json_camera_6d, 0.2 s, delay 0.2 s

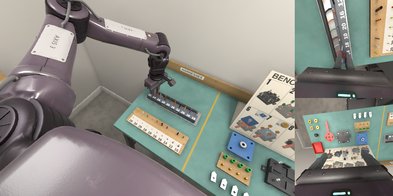R 533 124 303, 0 58 81, -82 -47 33, 110. L 43 -29 740, 1 58 81, -76 53 -38, 12. Base. Head 35 54. Camera 642, 0 -58 -81
{"right": {"position": [0.533, 0.124, 0.303], "rotation": [-0.572, 0.668, -0.476, -0.820, -0.466, 0.333], "gripper": 0.110}, "left": {"position": [0.043, -0.029, 0.740], "rotation": [0.652, 0.613, -0.445, -0.758, 0.533, -0.376], "gripper": 0.012}, "base": [0.000, 0.000, 0.000], "head": [0.610, 0.949]}

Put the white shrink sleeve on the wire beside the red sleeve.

{"right": {"position": [0.534, 0.124, 0.303], "rotation": [-0.572, 0.668, -0.475, -0.820, -0.466, 0.333], "gripper": 0.110}, "left": {"position": [0.043, -0.033, 0.735], "rotation": [0.652, 0.613, -0.445, -0.758, 0.533, -0.376], "gripper": 0.017}, "base": [0.000, 0.000, 0.000], "head": [0.608, 0.949]}
